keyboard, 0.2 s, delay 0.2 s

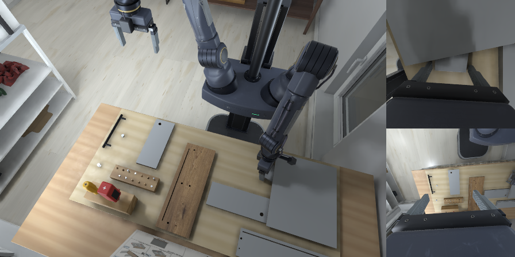R -183 494 609, 0 100 0, 95 0 -30, 110. L 314 963 352, 16 98 -12, -56 0 -83, 90. Base. Camera 988, -1 86 51, 100 2 0

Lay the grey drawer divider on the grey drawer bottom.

L> x24
